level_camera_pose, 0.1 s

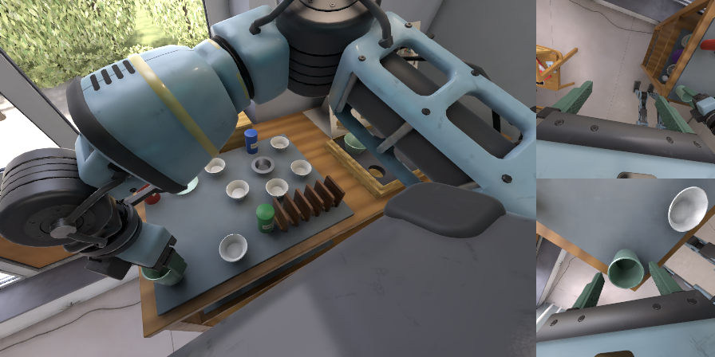R -197 361 103, 0 100 0, 97 0 -23, 79. L -487 149 8, 0 100 0, 87 0 50, 110. Base. Head -30 51. Camera 441, 0 78 63, 100 0 0
R451590276500600500597500477079 L378537252500600500587500550110 B500500500 E500500

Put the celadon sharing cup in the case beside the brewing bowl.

R451594276
